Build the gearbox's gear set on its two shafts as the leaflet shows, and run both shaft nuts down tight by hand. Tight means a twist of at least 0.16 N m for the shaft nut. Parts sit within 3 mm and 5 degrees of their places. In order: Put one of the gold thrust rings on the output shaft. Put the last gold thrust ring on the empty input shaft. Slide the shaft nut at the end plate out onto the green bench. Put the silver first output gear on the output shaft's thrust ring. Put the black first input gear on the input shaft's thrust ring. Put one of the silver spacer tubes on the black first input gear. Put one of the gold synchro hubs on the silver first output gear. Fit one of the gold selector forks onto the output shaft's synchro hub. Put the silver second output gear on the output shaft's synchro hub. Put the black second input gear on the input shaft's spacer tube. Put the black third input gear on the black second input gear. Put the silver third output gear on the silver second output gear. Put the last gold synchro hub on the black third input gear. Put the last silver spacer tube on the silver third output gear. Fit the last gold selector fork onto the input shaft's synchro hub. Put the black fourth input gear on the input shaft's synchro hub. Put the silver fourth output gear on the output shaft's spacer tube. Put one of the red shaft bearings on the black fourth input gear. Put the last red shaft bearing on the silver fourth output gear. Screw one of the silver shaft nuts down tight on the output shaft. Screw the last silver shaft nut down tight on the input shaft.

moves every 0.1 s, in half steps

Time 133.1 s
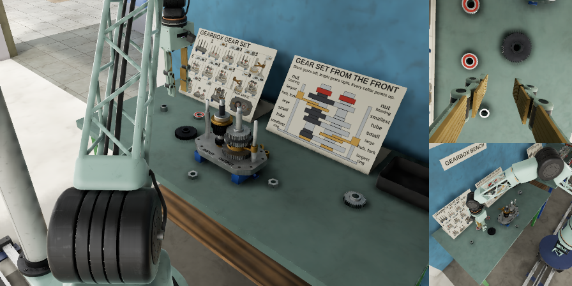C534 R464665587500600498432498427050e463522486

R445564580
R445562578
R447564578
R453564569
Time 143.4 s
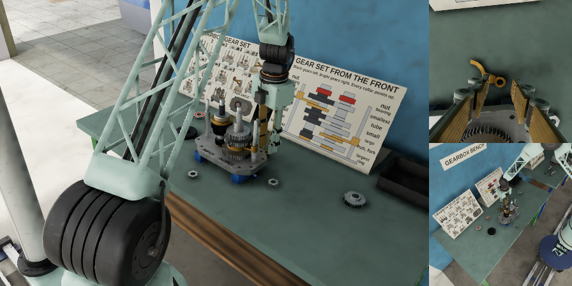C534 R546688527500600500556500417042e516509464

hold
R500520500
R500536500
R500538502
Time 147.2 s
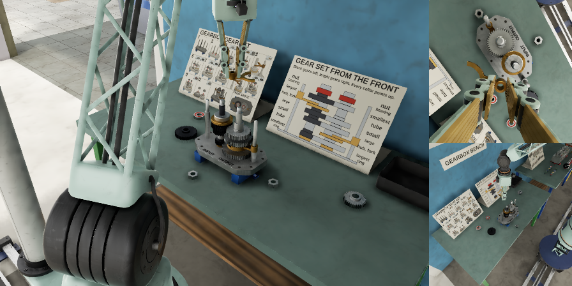C534 R513623533500600500400500495021e486476436

R445522512500568500500
R445534510500566502500
R448542508500564502500
R452544507502560502500
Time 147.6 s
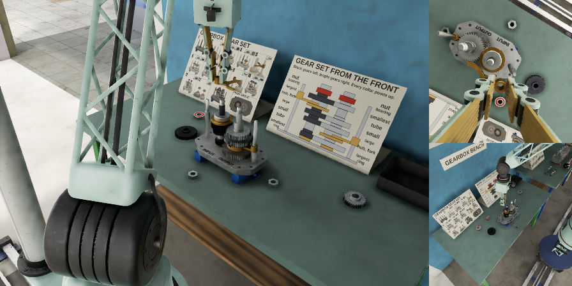C534 R502629535500600500410501543021e481478440

R460544507502550502500
R470540504502538502500
R482534503500522502500
R492524501500510500500
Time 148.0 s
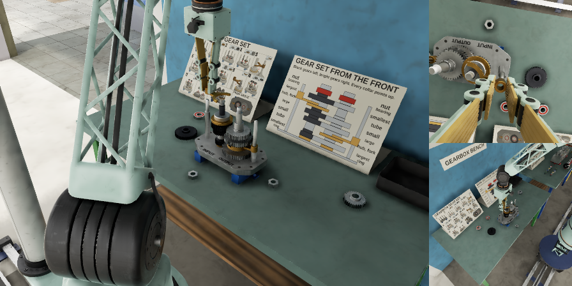C534 R495638536500600500426500567021e479481444

R498510500
hold
hold
hold
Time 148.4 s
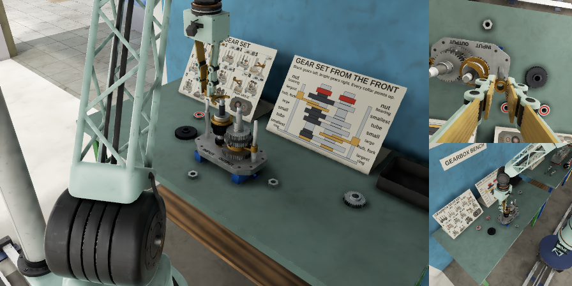C534 R495639536500600500427500568021e479481445

R500514500
R500528500
R500536502500498500500
R500534500
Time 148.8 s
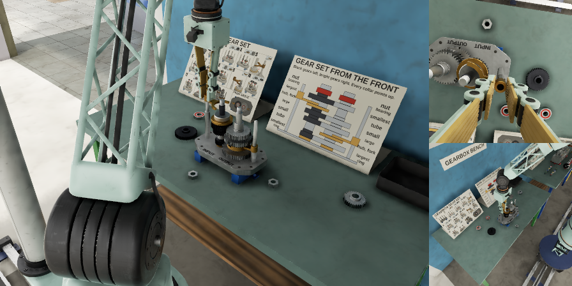C534 R494645536500600500426500567021e479483448

R500542500
R500548502
R500538502
R502524502
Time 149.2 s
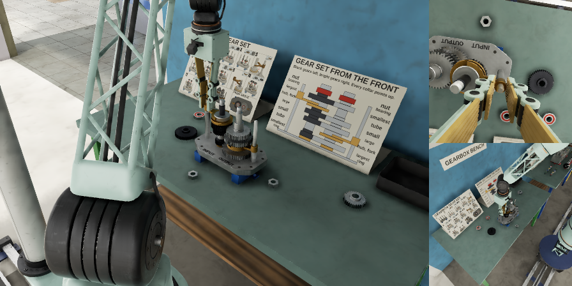C534 R494653536500600500426500567021e480487452

R502510502
hold
hold
hold
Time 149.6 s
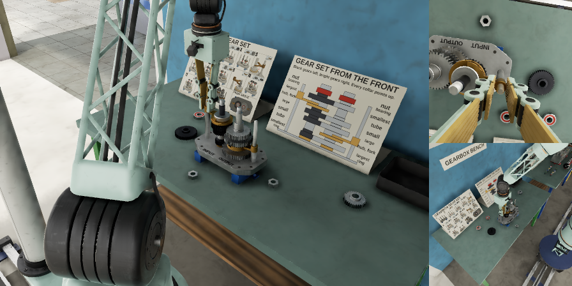C534 R494654536500600500426500567021e480487453

R500502502500500500514
R500502502500500500513
hold
hold
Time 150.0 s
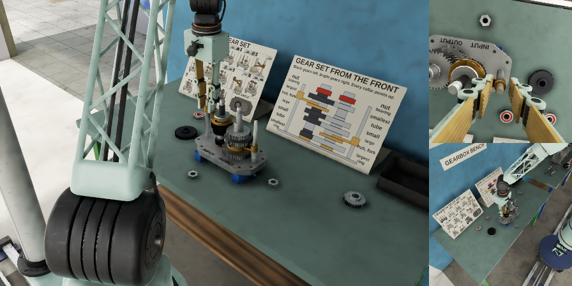C534 R494654536500600500426500567034e480487453

hold
hold
hold
hold
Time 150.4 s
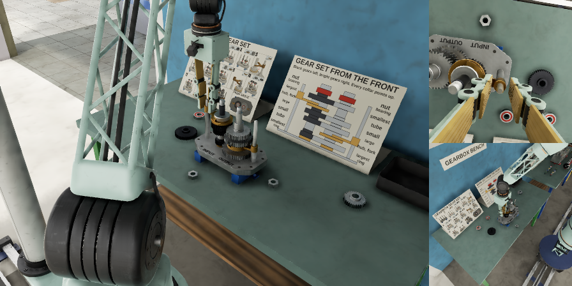C534 R494654536500600500426500567034e480487453

R500482500500494500500
R498460504500488500540
R489440515500478500540
R476438530500470500540
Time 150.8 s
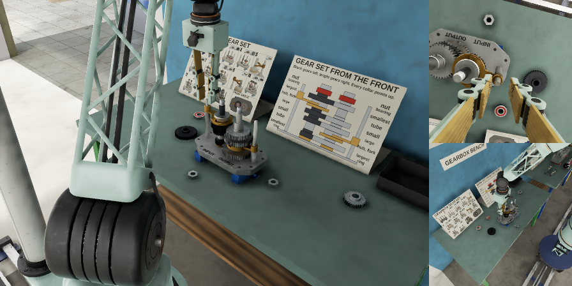C534 R493645538500600500419500558037e479485450

R460460553500466500540
R447490572500464500540
R447538574498464500540
R452570561500464500530
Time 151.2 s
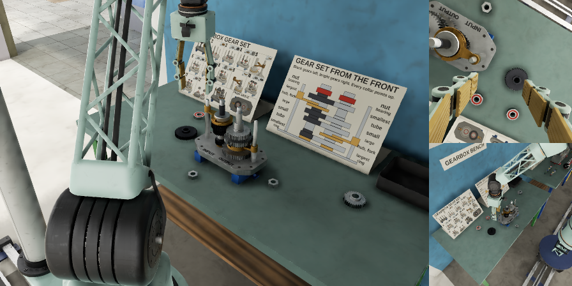C534 R483646551500600499406501535093e474489456

R463592549502466502500
R473600538502466502500
R478604532504468502500
R478606530504470502500
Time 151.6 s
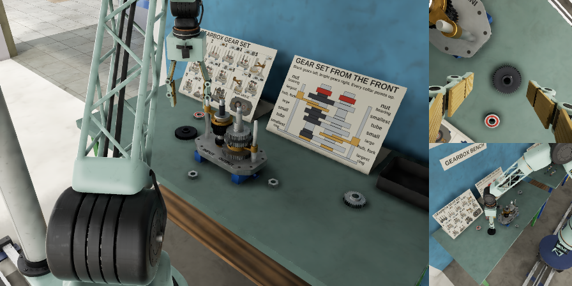C534 R477667560500600498401500512101e471503471

R480600525504470500500
R482594523504472500500
R485578517504476502500
R491562513504482502500
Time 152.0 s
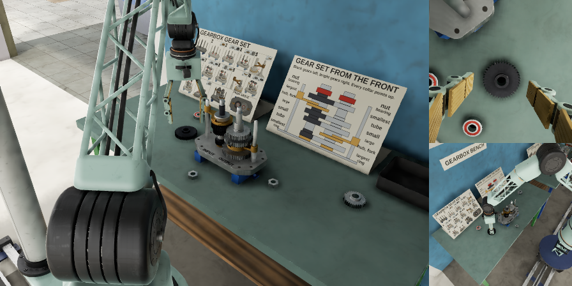C534 R474685564500600498400500492101e469516481

R496544506504488500500
R498528502504494500500
hold
R500504500
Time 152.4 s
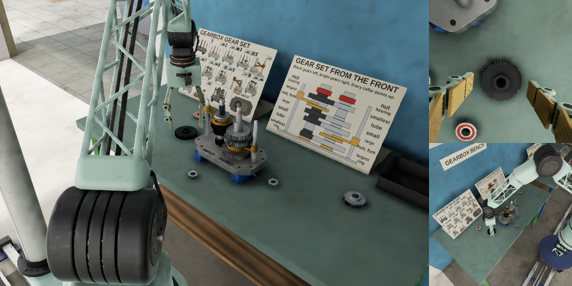C534 R473689565500600500401500488101e469519484

hold
hold
R500518500
R500534498
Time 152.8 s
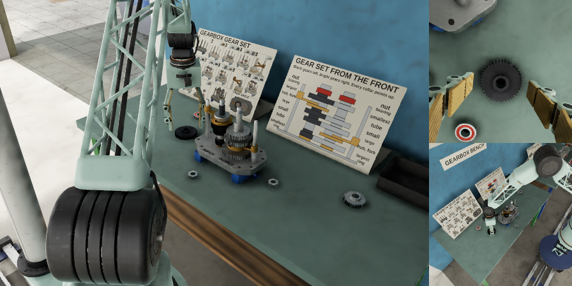C534 R473692564500600500401500488101e469520484

R500540500
R500526500
hold
R500504500
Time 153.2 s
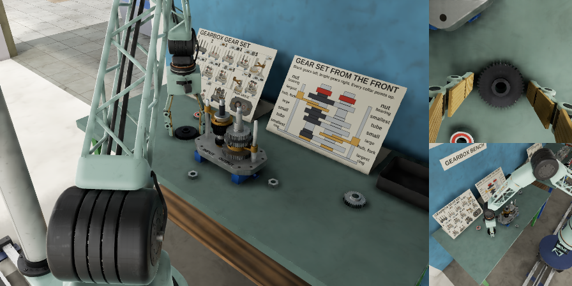C534 R473697564500600500401500488101e469523487

hold
R500500500500498500469
hold
R500500500500500500500
hold
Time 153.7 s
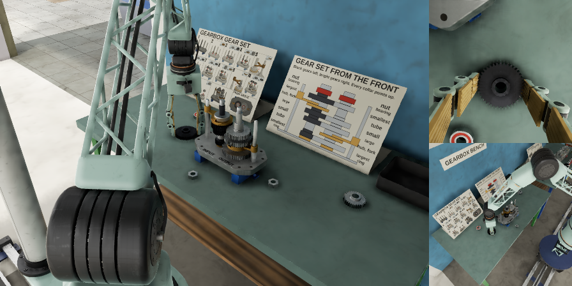C534 R473696564500600500401500488080e469523487

hold
hold
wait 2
R502480498500496500500
R502456496500492500500
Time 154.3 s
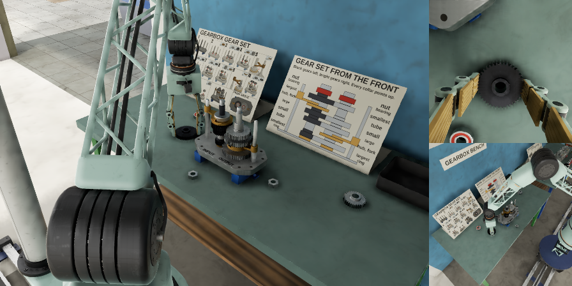C534 R473696564500600500401500487080e469523486

R506422494500486500500
R511400489500482500500
R517390481498480500500
R518388477498478500500
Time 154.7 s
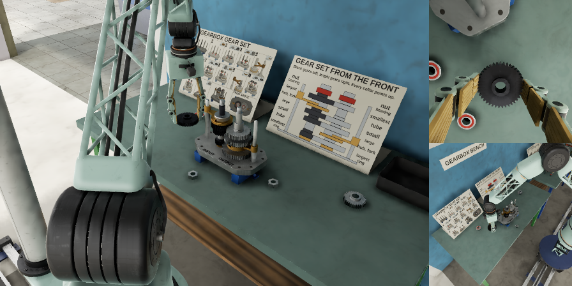C534 R475677562500600501403500475080e470510477

R520388475498476500500
R522388474498478500500
R524388472498478500500
R528392468498478500500
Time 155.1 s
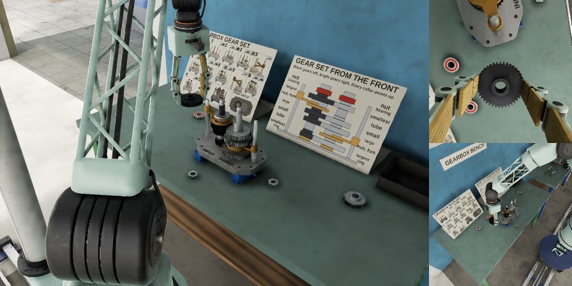C534 R480655556500600501409500459080e472496464

R535400458498476500500
R544412447498474500500
R557434432498474500500
R567458421496474498500
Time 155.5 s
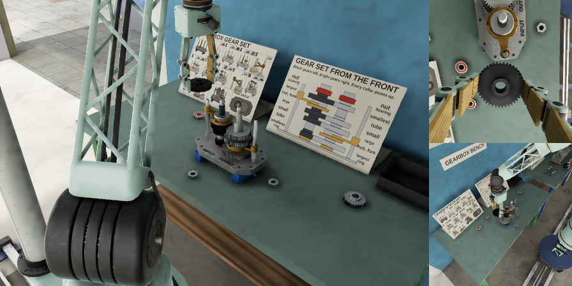C534 R489637545500600502418501443080e476484449

R569480419496476498500
R565492423496480498500
R556500434496484498500
R545502449498486498500
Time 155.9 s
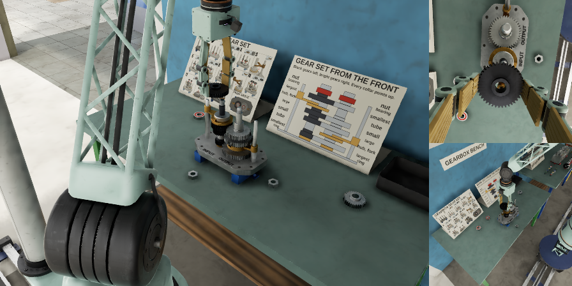C534 R503635529499600501428500431080e483477438

R528504468498490498500
R517504481496494498500
R507502491
R502500498
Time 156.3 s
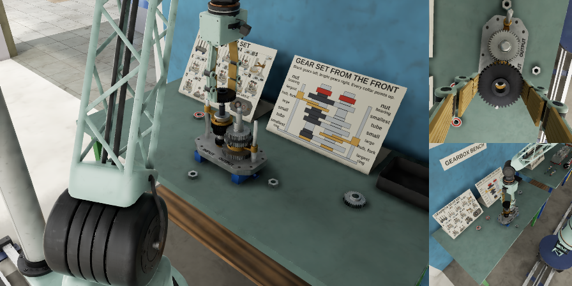C534 R507637525500600500432500427080e485476437

hold
hold
R498500500
R498506500
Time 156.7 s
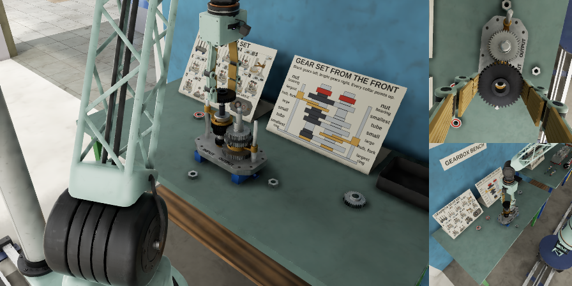C534 R507637525500600500432500427080e484477437

R498516502
R500526500
R500530500
R500532500
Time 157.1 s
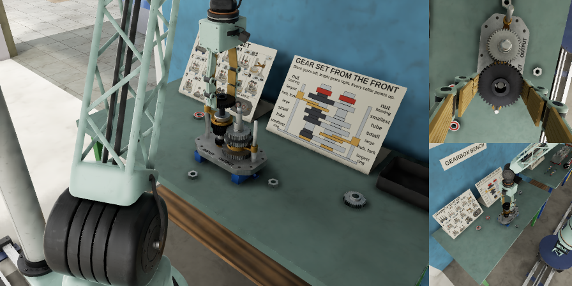C534 R507642525500600499432500427080e485479440

R500536500
R500542500
R500536500
R500520502
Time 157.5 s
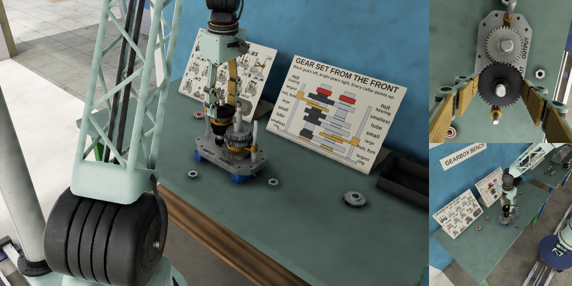C534 R507651525500600499432499427080e486482445

R500506500
hold
R500498500
hold
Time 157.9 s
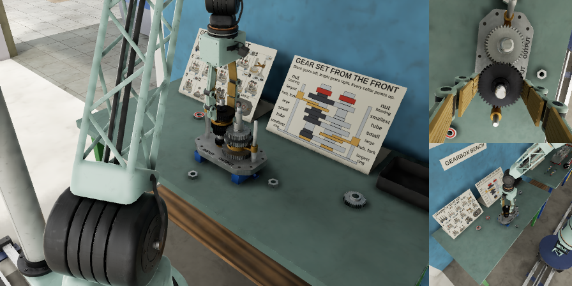C534 R507652525500600500432500427080e486482445

R500502502500500500514
R500502500502498500513
hold
R500500500500500502500
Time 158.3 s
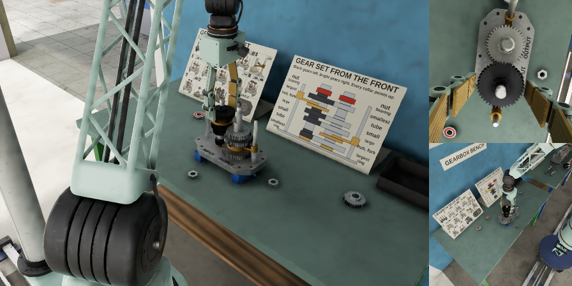C534 R507652525501600500432501426093e486482445

R500500500
hold
hold
hold
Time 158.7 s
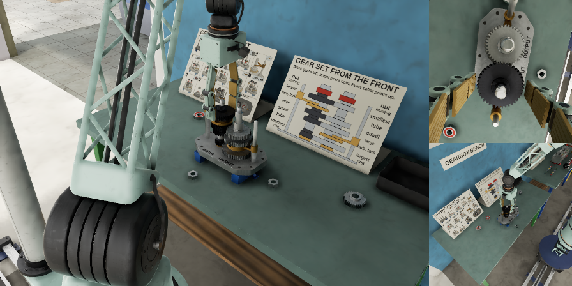C534 R507652525500600500432500427093e487483445

R502480500
R506456496
R523434486
R542428475
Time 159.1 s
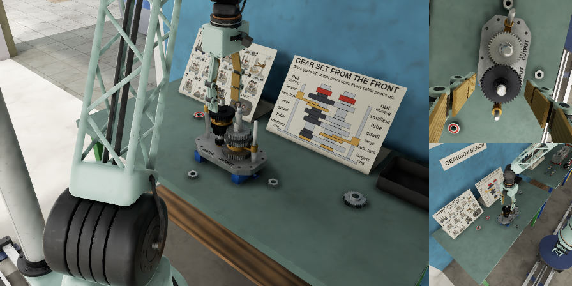C534 R510642523500600501432501427093e486479440

R568444463
R587466452498500500488
R599488447
R600498445
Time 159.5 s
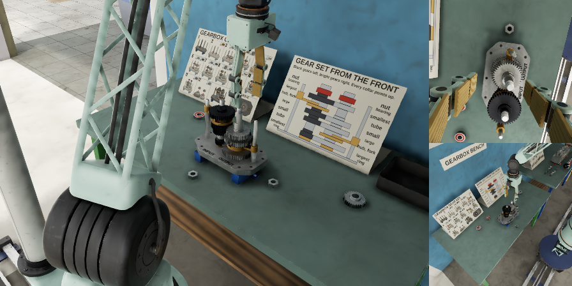C534 R528636513499600501432500427083e494474431

R600504445
R602510445
R598518445
R597530447
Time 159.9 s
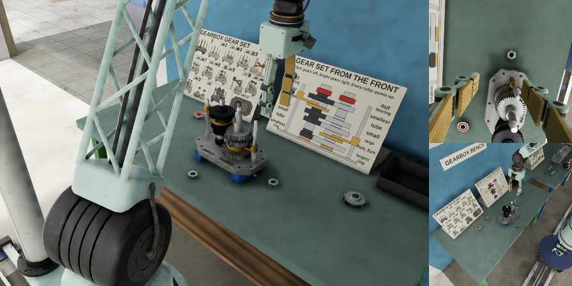C534 R549638502498600501432499427081e504474426

R593544450
R587556452
R583562454
R581568456
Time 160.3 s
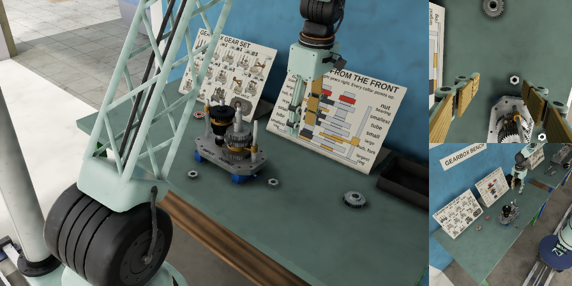C534 R567650492498600500432499427081e518479426

R581570456
R579572456
R579572455
R581570456
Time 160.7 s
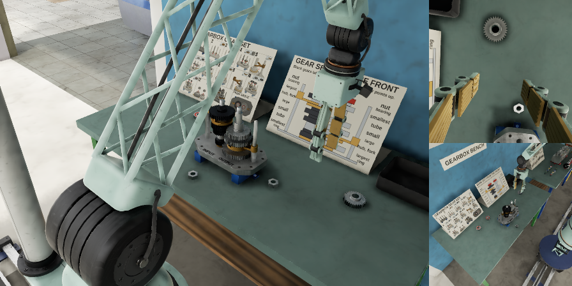C534 R583664483498600500432499427081e532487428

R581570456
R579570456
R573570459
R568566463
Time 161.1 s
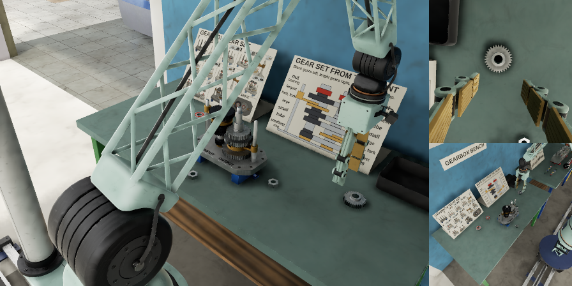C534 R599679474498600500432499427081e548497428

R552562470
R539552479
R521540489
R510526495
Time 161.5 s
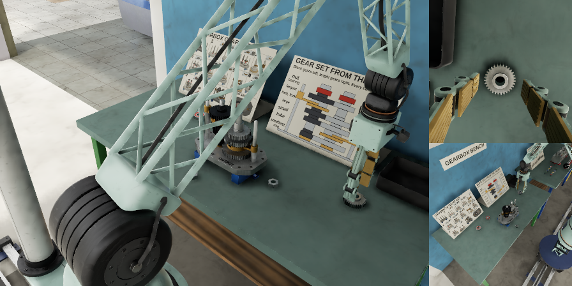C534 R607688470499600500432499427081e557505428

R502514500
hold
hold
hold
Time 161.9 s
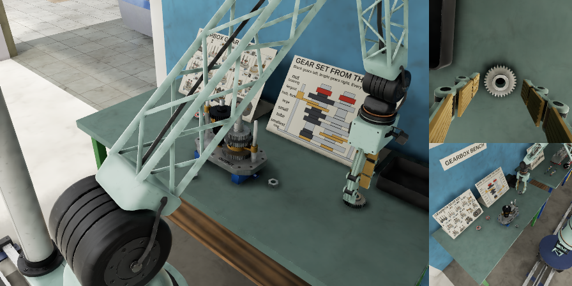C534 R607689470500600500432500427081e557506429

R500518500
R500534500
R502538500
R500524500
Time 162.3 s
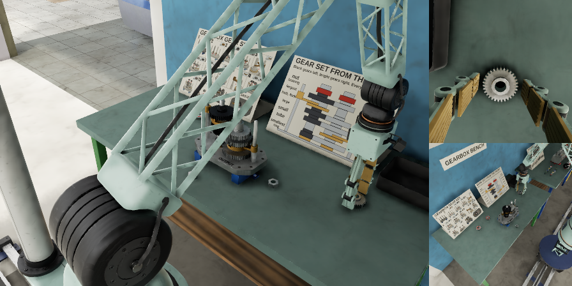C534 R607695470500600500432499427081e560510431

R500510500
hold
hold
R500500500500500500469
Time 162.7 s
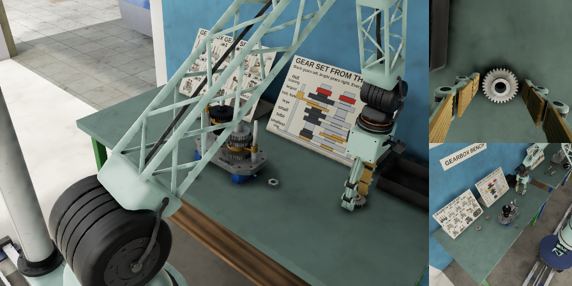C534 R607696470500600500432500427081e560511431

hold
hold
hold
hold
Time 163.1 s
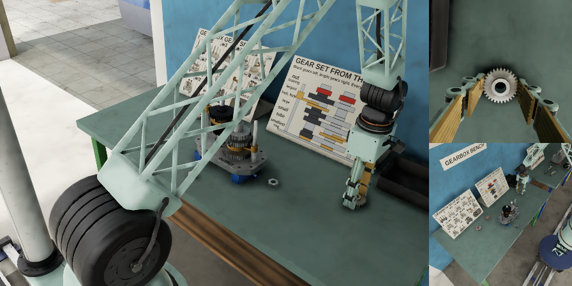C534 R607696470500600500432500427060e560511431

hold
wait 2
R496480502
R490458505
R473432514
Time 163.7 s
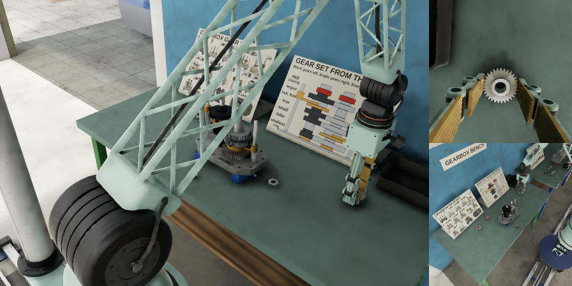C534 R605691471500600500432500427060e558508430

R455420523500500500500
R436420530
R422424537
R417432540
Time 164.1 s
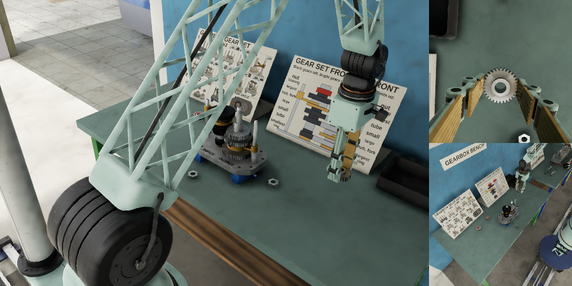C534 R591675478501600500432501427060e544495429

R415434540
R415434542
R415436542
R415436542
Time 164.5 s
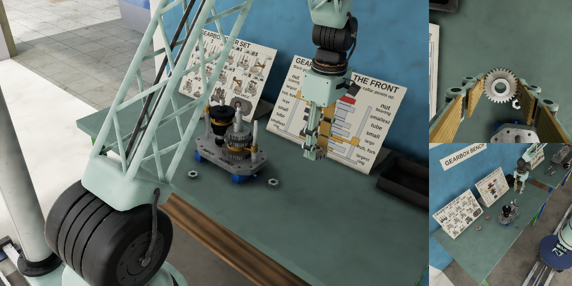C534 R573661486502600500432501427060e528486429

R415436542
R415434544
R415434542
R415436542
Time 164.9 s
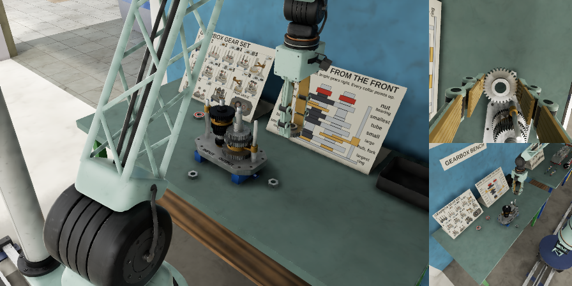C534 R555648495502600500432501427060e513478427

R415438544
R411442544
R409450546
R409466546
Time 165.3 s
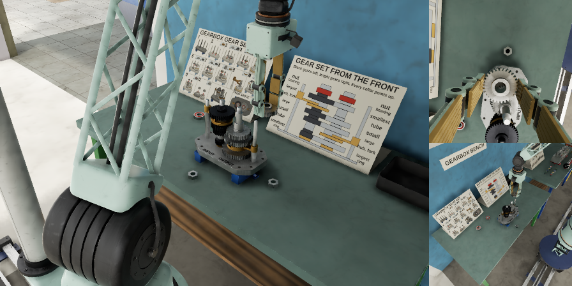C534 R537636504501600500432501427060e499473425

R411478544
R422492537
R438500530
R461508521
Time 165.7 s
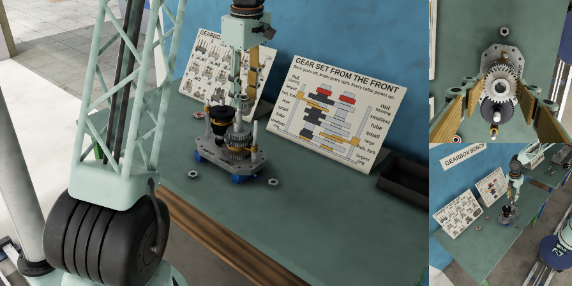C534 R522635511501600500432501427060e491472428

R479508511
R492506505
hold
hold
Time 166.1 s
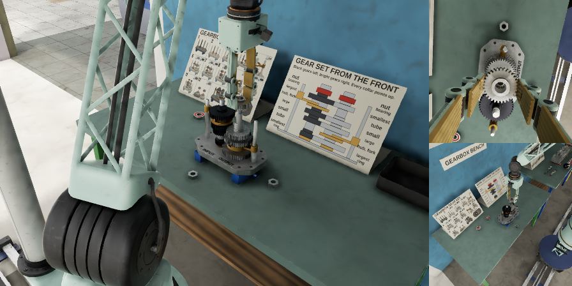C534 R520636512500600500432500427060e490473429

R500512500
R498528502
R498536502
R500536500
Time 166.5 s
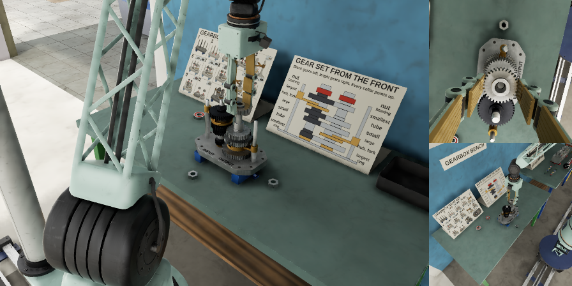C534 R520642512500600500432499427060e492475432

R500540500
R500546502
R500538500
R500526500
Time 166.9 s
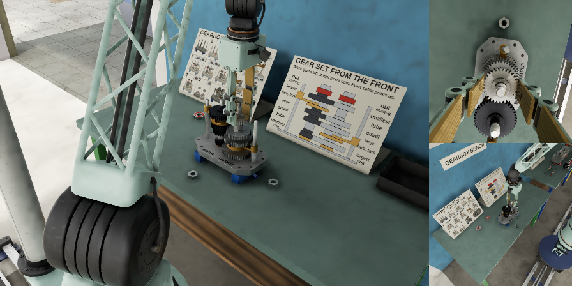C534 R520651512500600500432500427060e493479438

R500508500
R500502502
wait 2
R500500500500500500514
R500500500500500500512
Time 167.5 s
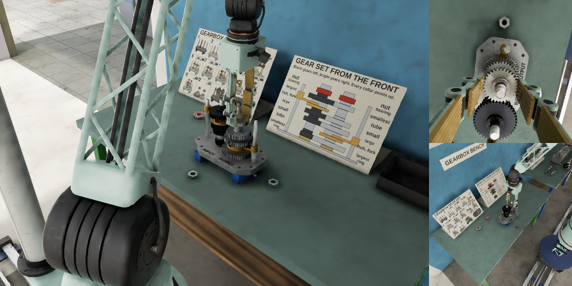C534 R520652512500600500432500427060e494479438

hold
hold
hold
hold
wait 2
